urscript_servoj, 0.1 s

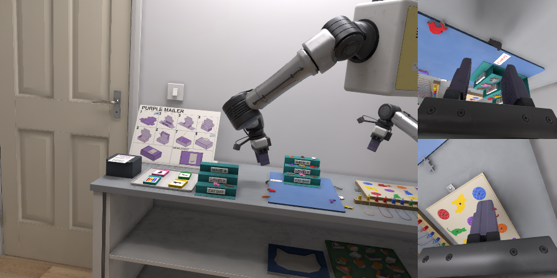R joints -18 15 14 129 28 -100 -30, 307 -327 936, 23 15 -96, 53 -85 -1, 0. L joints 37 36 -64 90 67 -73 -67, 452 164 867, -13 -29 -95, 94 -35 -2, 46. Torso joints 577. Base. Camera -807 1117 1250, 86 -47 -19, -46 -88 7
servoj([-0.3178, 0.2559, 0.2388, 2.2555, 0.4956, -1.7377, -0.5280]) # right
rq_move(255) # right
servoj([0.6387, 0.6302, -1.1204, 1.5653, 1.1660, -1.2797, -1.1761]) # left
rq_move(130) # left
set_torso([0.577])
set_base([0.000, 0.000, 0.0000])

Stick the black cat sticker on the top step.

servoj([-0.3187, 0.2547, 0.2383, 2.2555, 0.4961, -1.7370, -0.5280]) # right
rq_move(253) # right
servoj([0.6523, 0.5192, -1.1647, 1.3780, 1.2002, -1.2571, -1.4192]) # left
set_base([0.000, 0.000, 0.0001])
